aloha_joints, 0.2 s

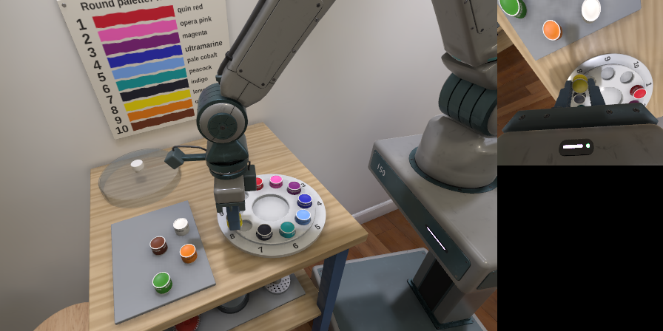R joints -12 31 -9 113 8 36 2, 528 32 890, 1 0 -100, -9 -100 0, 29. Torso joints 516. Base. Camera 531 412 1317, -8 -78 -63, -99 15 -6
[-0.201, 0.548, -0.165, 1.964, 0.147, 0.629, 0.032, 0.26, 0.516, 0.000, 0.000, 0.000]

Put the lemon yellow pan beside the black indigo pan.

[-0.151, 0.528, -0.144, 2.026, 0.131, 0.591, -0.065, 0.23, 0.516, 0.000, 0.000, 0.001]
